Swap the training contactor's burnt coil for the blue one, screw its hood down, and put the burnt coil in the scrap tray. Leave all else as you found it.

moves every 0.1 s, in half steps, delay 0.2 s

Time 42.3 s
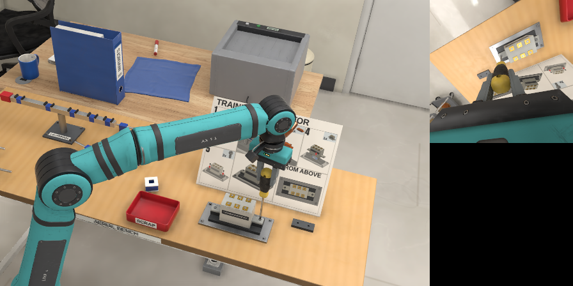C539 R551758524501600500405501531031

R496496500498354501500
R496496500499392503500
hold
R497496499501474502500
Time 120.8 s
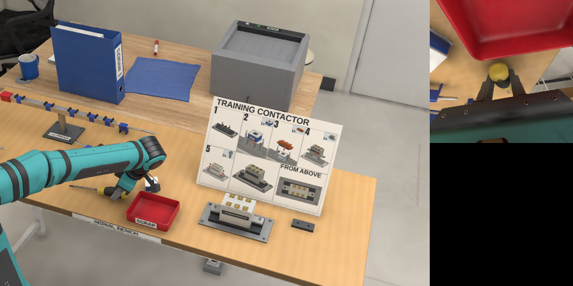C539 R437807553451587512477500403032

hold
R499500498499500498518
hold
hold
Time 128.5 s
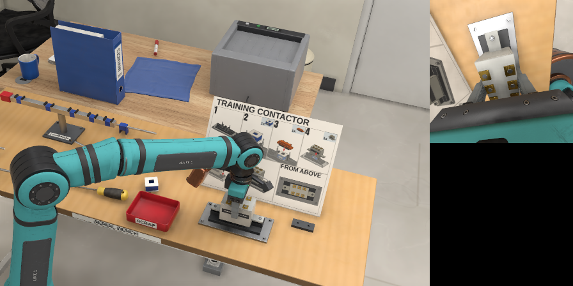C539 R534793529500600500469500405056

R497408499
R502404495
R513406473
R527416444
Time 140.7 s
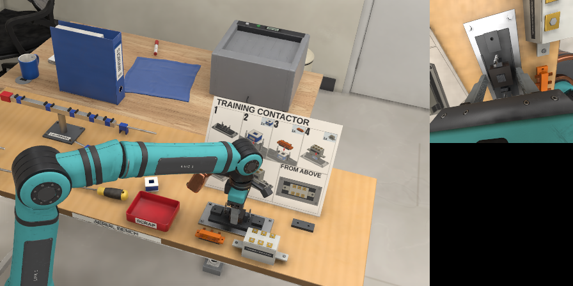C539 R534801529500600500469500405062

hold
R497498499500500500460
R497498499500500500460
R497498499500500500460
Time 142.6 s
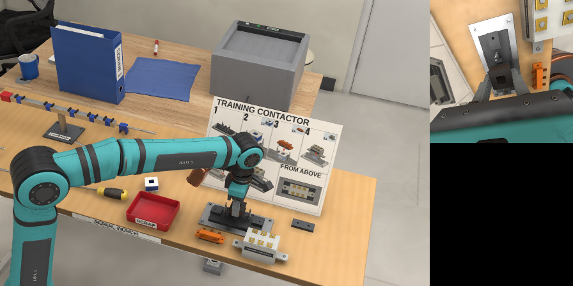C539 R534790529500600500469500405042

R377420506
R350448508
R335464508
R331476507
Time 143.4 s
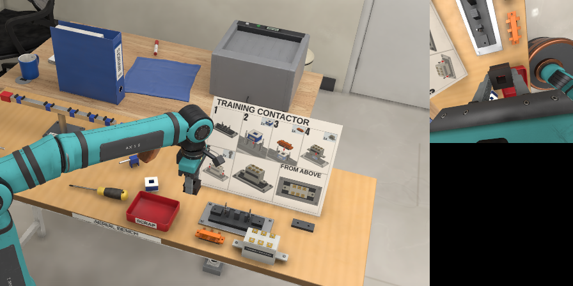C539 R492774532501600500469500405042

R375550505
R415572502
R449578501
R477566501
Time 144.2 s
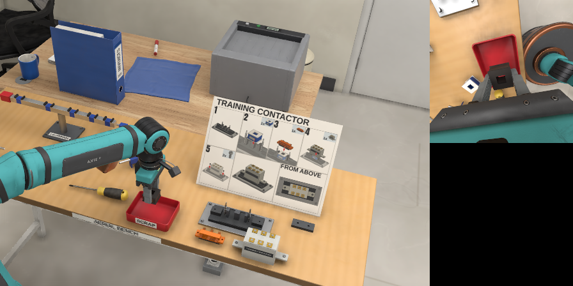C539 R468788533500600500469500405042

R499498498
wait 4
R499498498
hold
hold
R503514501
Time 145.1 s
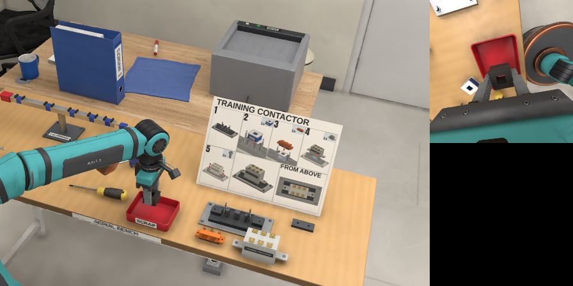C539 R468789533500600500469500405042

R504532505
R507550506
R504558505
R501560502
R500558500
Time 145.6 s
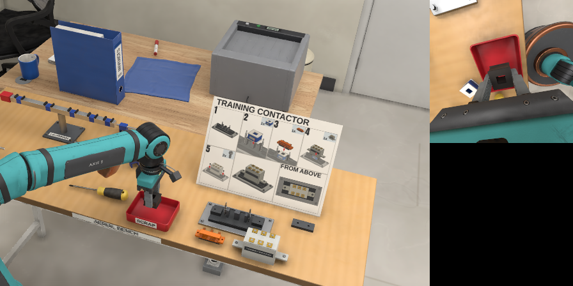C539 R469794534500600500469500405042

R499550498
R499538498
R499522498
hold
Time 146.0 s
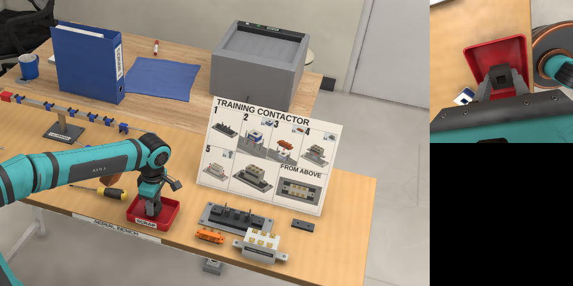C539 R469803534500600500469500405042

hold
hold
R497502499500500500514
R497502499500500500511
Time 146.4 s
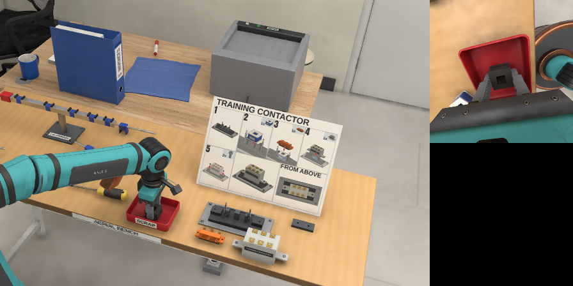C539 R469805534500600500469500405042

hold
R499498498
hold
hold
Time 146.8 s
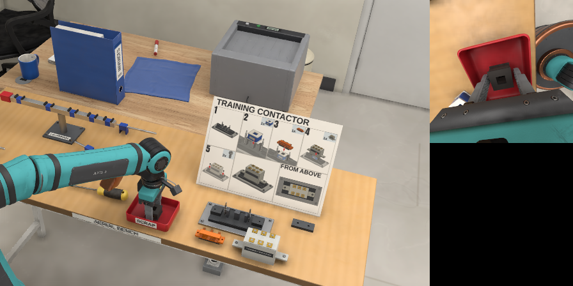C539 R469806534500600500469500405053

R499478498
R498454501499502498500
R498422505499522498500
R496404517500548500500
R492414544500580500500
R487440576500602500527
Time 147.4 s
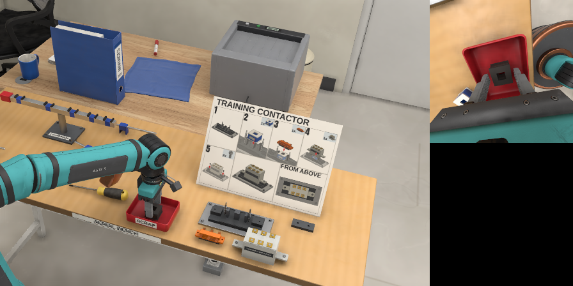C539 R469799534500600500464500407053

R484474605500610500500
R482500623502610499500
R483512619502598499500
R483516604502584499500
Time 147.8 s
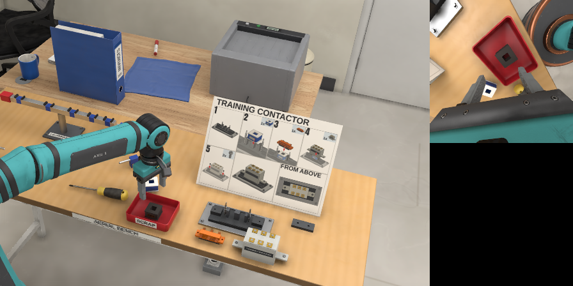C539 R468790546500600499422500437080

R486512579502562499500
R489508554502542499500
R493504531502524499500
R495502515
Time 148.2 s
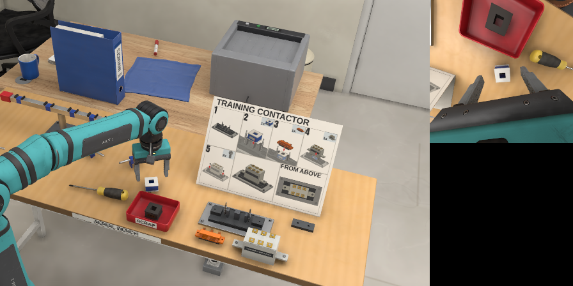C539 R466792562500600499403500477080

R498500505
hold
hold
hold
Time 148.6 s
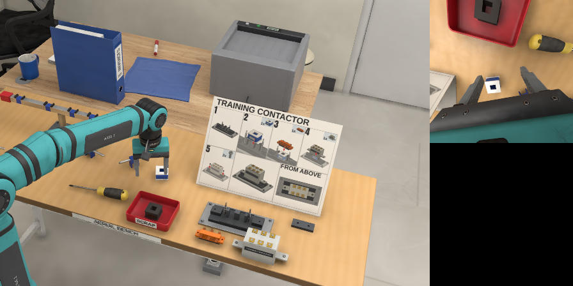C539 R465793565500600500401500484080

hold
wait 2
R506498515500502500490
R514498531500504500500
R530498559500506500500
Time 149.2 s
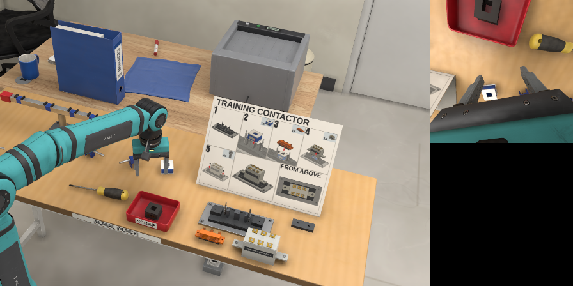C539 R465793565500600500401500484080

R541500581500508500500
R546500594502508499500
R546508594502508499500
R537524576
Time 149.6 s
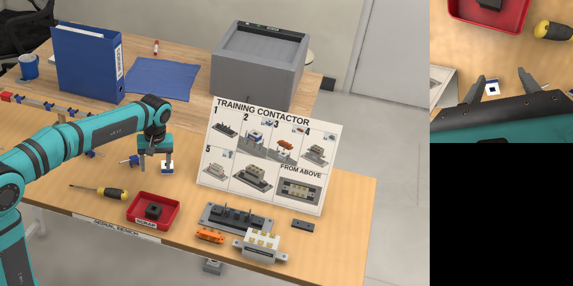C539 R470793574500600499401500487070

R527544552500504500500
R514558529
R507562512500502500500
R501554504
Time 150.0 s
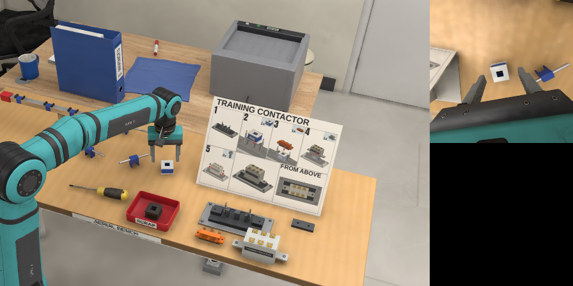C539 R476797586500600500400500490070

R500540500
hold
hold
hold
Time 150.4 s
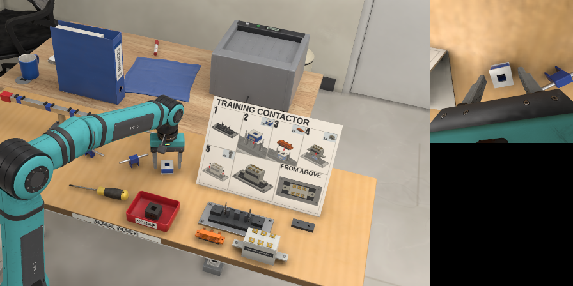C539 R476806587500600500400500491070

hold
R497498499500500500460
R497498499500500500460
R497498499500500500460
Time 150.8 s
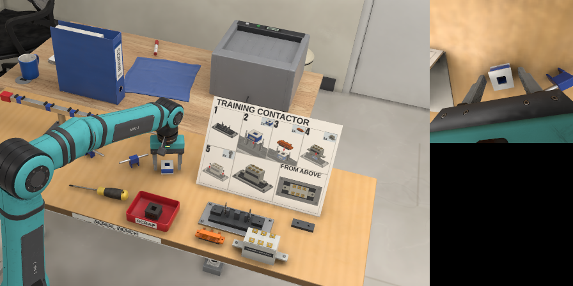C539 R476806587500600500400500491066

R499498498502500499460
R499498498502500499490
R499498498500500500490
R499498498500500500490
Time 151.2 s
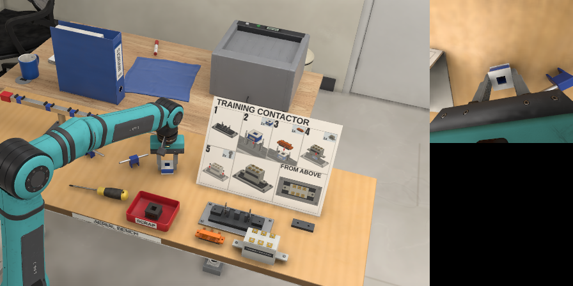C539 R476806587500600500400500491041

hold
hold
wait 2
R497478499500498500500
R501454497500494500500
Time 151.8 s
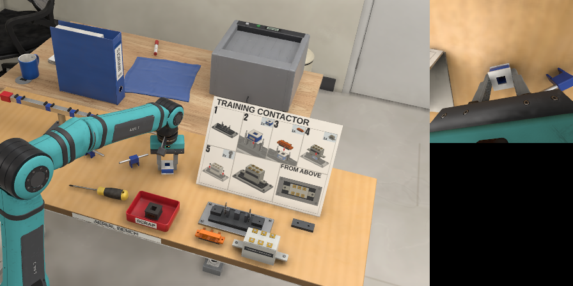C539 R476806587500600500400500491041

R509418490500482500500
R522394474500468500500
R550392448500454500500
R576406420500446500500
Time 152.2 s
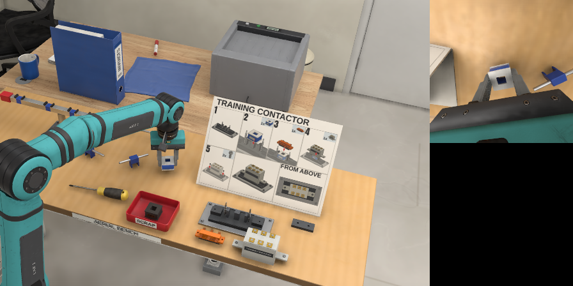C539 R478797586500600500401500483041

R601430397500444500500
R615448383500444500500
R621462377499446498500
R625468375497448499500
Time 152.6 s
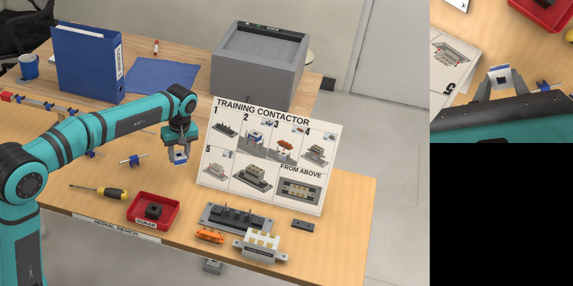C539 R491785572500600501411500455041

R624470373497448499500
R626472372497448499500
R626472372499446498500
R622478374499446498500
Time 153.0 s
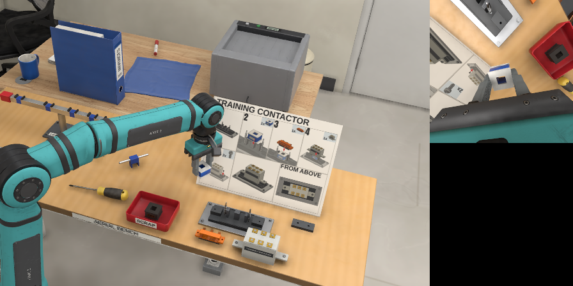C539 R511780553499600501427500432041

R613504384497444499500
R597534399497442497500
R569562430497448497500
R541574456499458498500
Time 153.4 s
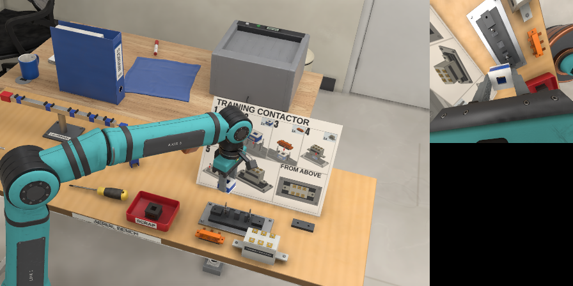C539 R529780535499600501451501413041

R518568480499472498500
R505552491
R500528496
hold
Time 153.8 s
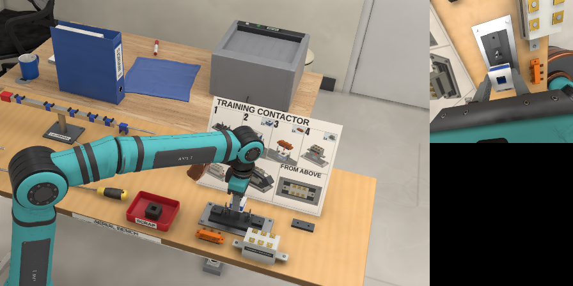C539 R534790529500600500468500405041

R497502499
hold
hold
hold
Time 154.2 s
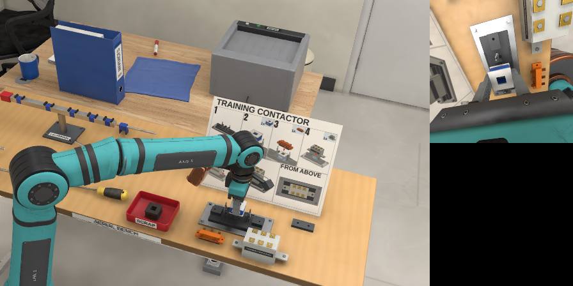C539 R534792529500600500469500405041

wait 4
R497512499
R499528498
R500540500
R500542500
R497536499
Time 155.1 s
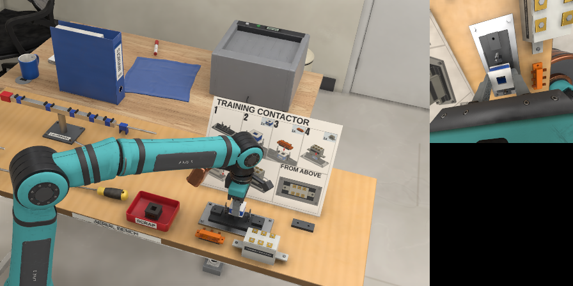C539 R534795529500600500469500405041

R497526499
hold
R497506499
hold
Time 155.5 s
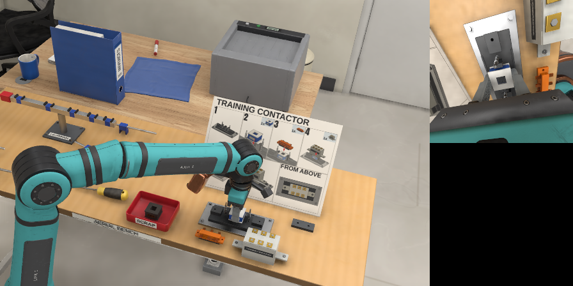C539 R535801529500600500469500405041

hold
R497500499500500500514
R497500499500500500511
hold
hold
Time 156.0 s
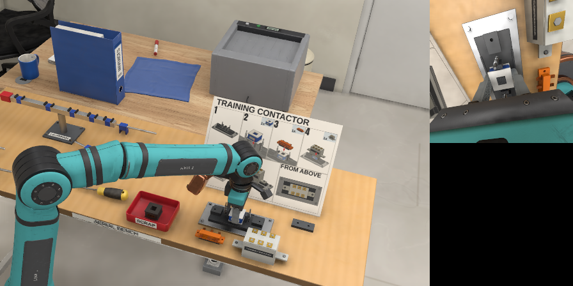C539 R535802529500600500469500405052

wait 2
R497476499
R497454499
R497418499
R495394498
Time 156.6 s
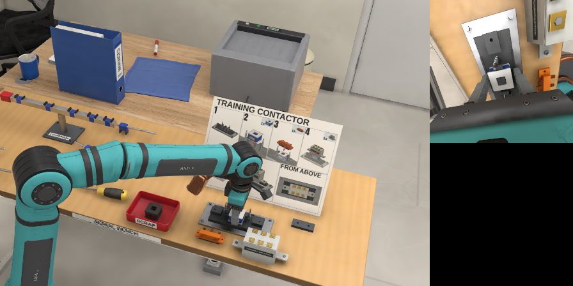C539 R535801529500600500469500405052

R484376487
R465378471500500500505
R434410442
R408454420
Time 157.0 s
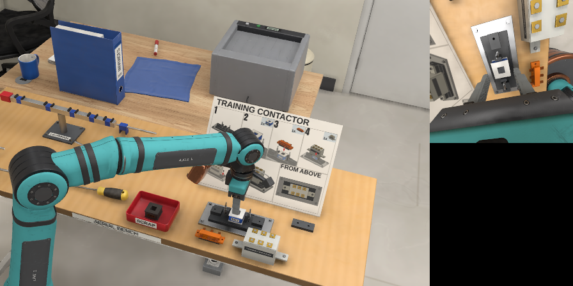C539 R534785529500600500469500405052

R399508413
R408546420
R432570443
R455576464
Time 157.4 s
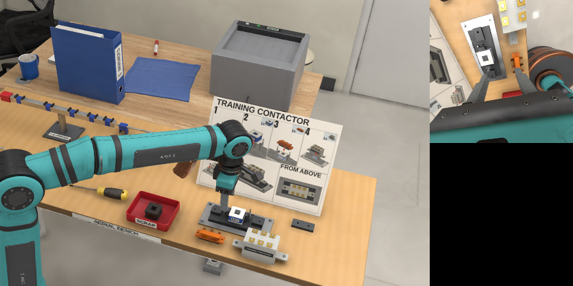C539 R521778517500600500469501405057

R476564482
R487546490
R494526496
R497512497
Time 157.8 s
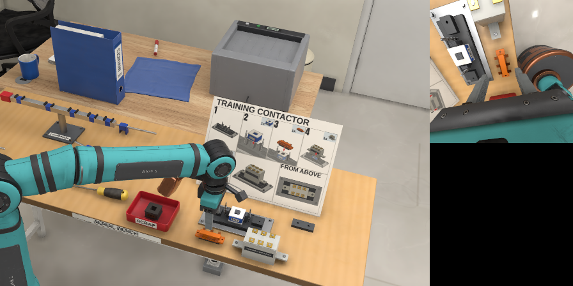C539 R514790512500600500469500405057

hold
hold
hold
hold
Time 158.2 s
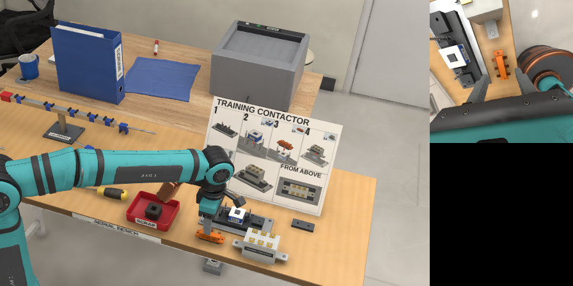C539 R514792511500600500469500405057

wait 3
R497518499
R497538499
R497560499
R497568499
R497558499
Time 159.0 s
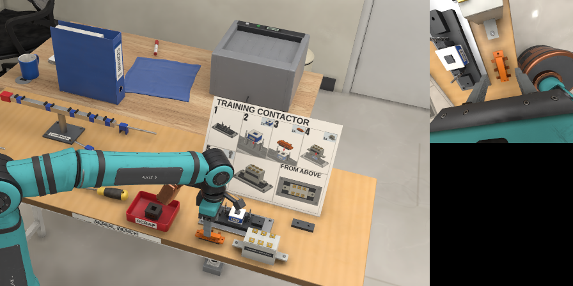C539 R514797511500600500469500405057

R497544499
R497524499
R497512499
hold
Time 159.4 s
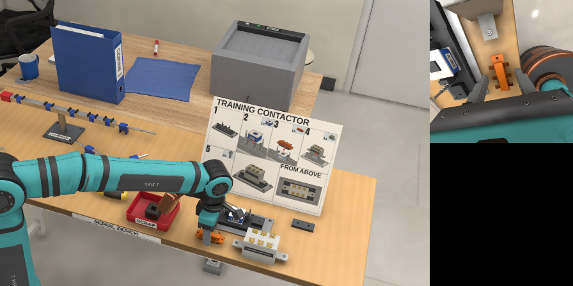C539 R514805511500600500469500405057

hold
hold
R497498499500500500460
R497498499500500500460
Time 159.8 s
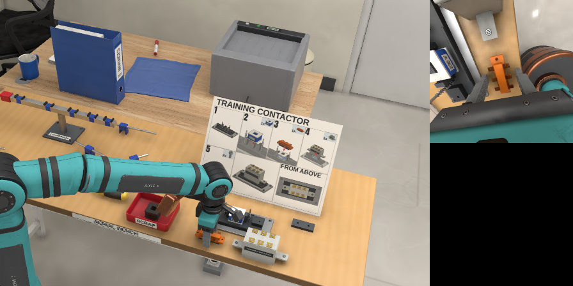C539 R514806511500600500469500405057

R497498499500500500460
R497498499500500500490
R497498499500500500490
R497498499500500500490
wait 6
R497480499
R498458501
R504426505
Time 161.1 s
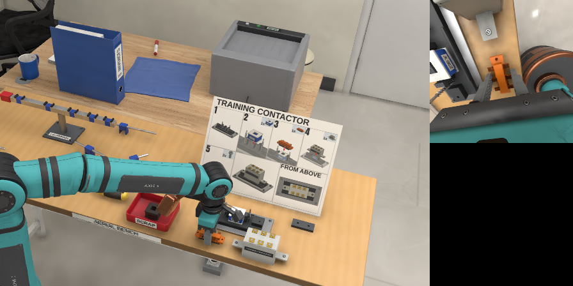C539 R514806511500600500469500405039

R511400511
R527382524
R544376541
R564382558
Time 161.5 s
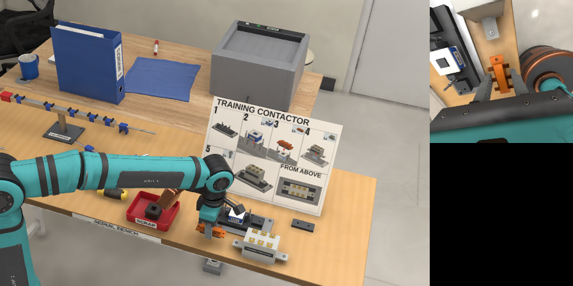C539 R515796512500600500469500405039

R578396572
R582432577
R578474572
R557518552
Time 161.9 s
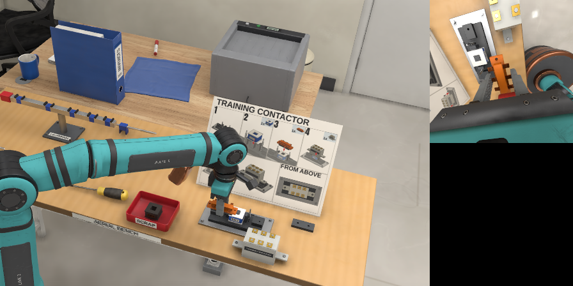C539 R525778521500600500469500405039

R534544532
R511548513
R501538504
R498522501
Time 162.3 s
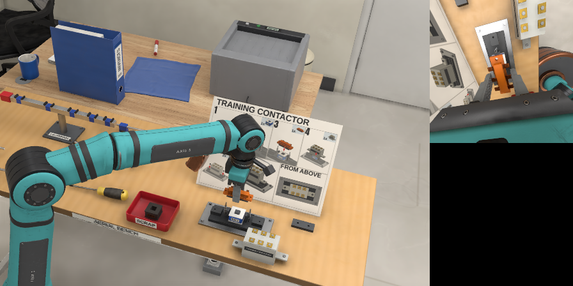C539 R534780529500600500469500405039

hold
R497502499
hold
hold
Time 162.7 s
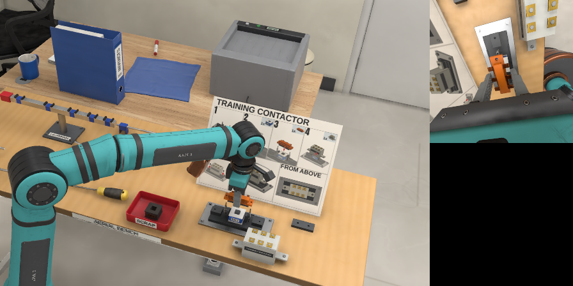C539 R534784530500600500469500405039

hold
R497512499
R497526499
R497536499
R499536498
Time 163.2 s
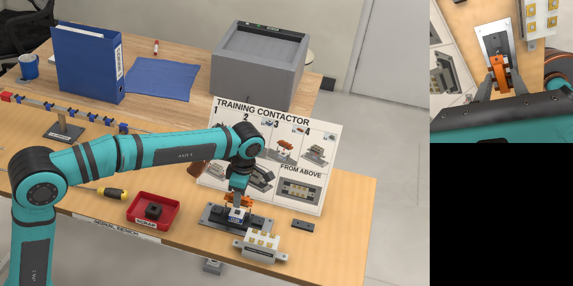C539 R534785529500600500469500405039

R497530499
R497522499
R498512501
R498504501
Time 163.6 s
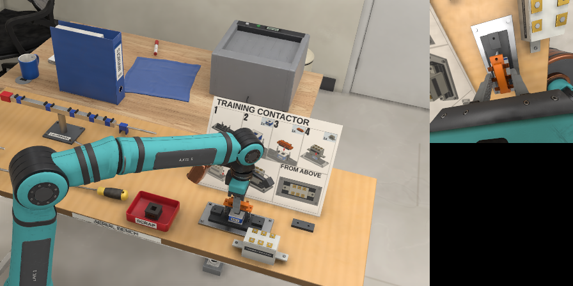C539 R534792529500600500469500405039

hold
hold
R497500499500500500514
R497500499500500500511
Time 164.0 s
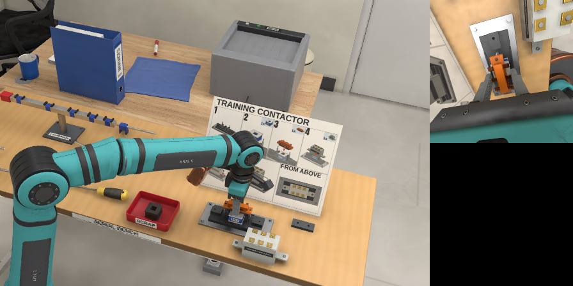C539 R534793529500600500469500405039

hold
hold
hold
hold
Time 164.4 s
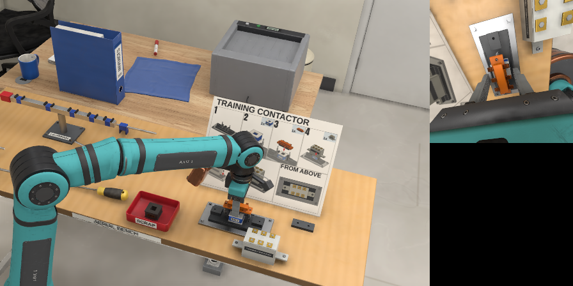C539 R534793529500600500469500405050

R497478499
R499456496
R504426488
R514412471
R532430435
R550460403500500500526
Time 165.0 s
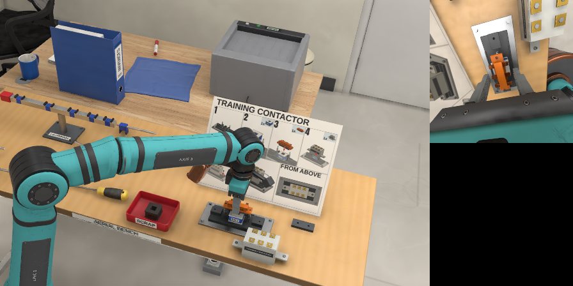C539 R535786529500600500469500405050

R561492383
R560510381
R553516395
R542516412
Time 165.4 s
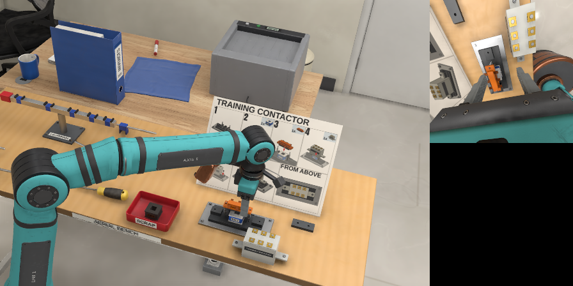C539 R542780515500600501469500405076

R531510436
R522506457
R511502474
hold
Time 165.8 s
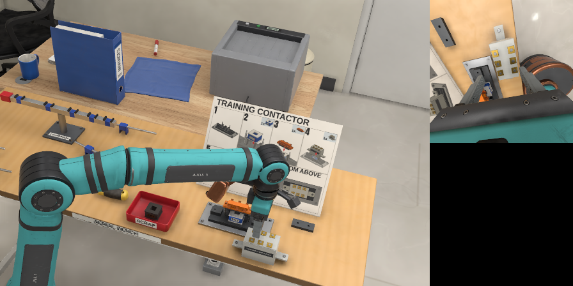C539 R549783502500600500469500405076

hold
hold
hold
hold
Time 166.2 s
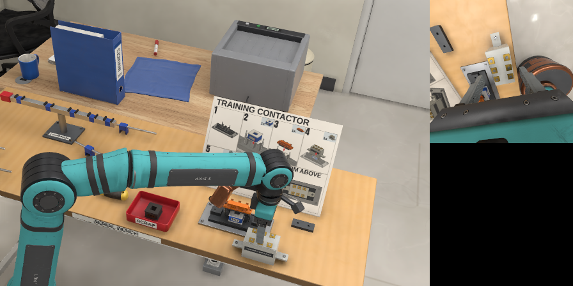C539 R550783499500600500469500405076

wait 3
R497514499
R497532499
R497552499
R497560499
R497554499
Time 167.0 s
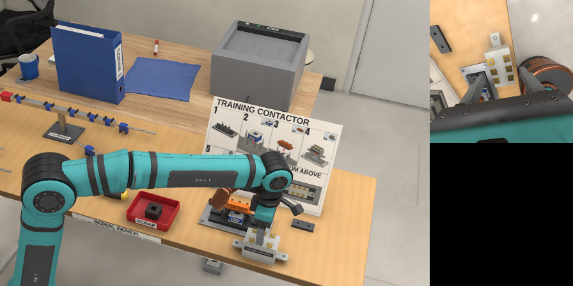C539 R551787499500600500469500405076

R497540499
R497522499
hold
hold
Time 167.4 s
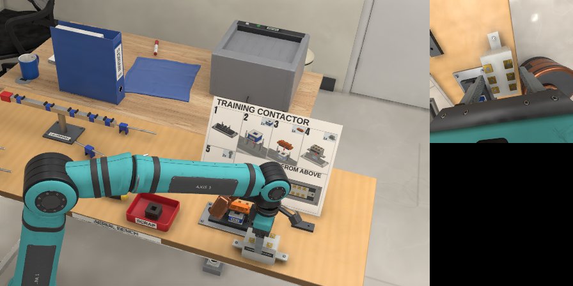C539 R550795499500600500469500405076

hold
hold
R497510499
R497522499
R497530499
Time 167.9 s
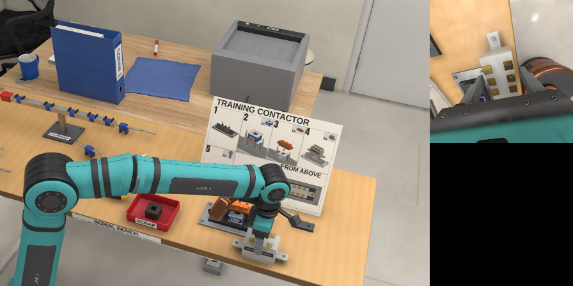C539 R550796499500600500469500405076

R497526499
R497516499
hold
hold
